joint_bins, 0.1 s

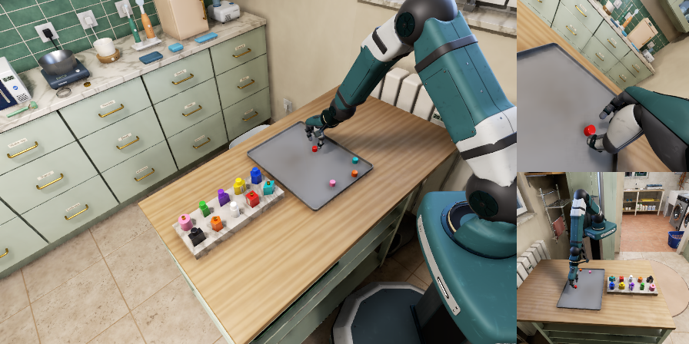R joints 63 44 109 -11 -5, 334 -526 810, -4 -2 -100, 52 -85 0, 23, tips 15 21 124, 15 73 126, 6 43 74. Torso joints 620. Base. Camera 438 335 1550, 9 -69 -72, -100 -4 -9

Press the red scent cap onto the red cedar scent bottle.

128 128 128 128 128 60 128 128 128 128 128 128 128 128 128 128 128 128 128
